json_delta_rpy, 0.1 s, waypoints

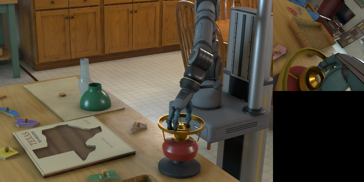R 409 326 148, -2 1 -100, 96 27 -2, 51, tips 12 8 105, 18 71 105, 3 71 105. Base. Camera 1151 1360 720, -46 -82 -34, -87 49 1

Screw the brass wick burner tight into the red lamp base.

{"arm": {"position": {"x": 0.7, "y": 1.6, "z": 0.4}, "rotation": {"roll": -0.2, "pitch": -1.1, "yaw": -32.4}, "grip": 0.46, "thumb": {"thumb_x": 4.1, "thumb_y": 20.1, "thumb_z": -2.2}, "index": {"index_x": -0.2, "index_y": -14.4, "index_z": -0.8}, "middle": {"middle_x": 0.3, "middle_y": -6.9, "middle_z": -0.9}}, "base": {"forward": 0.0, "left": -0.6, "turn_left": 0.0}}
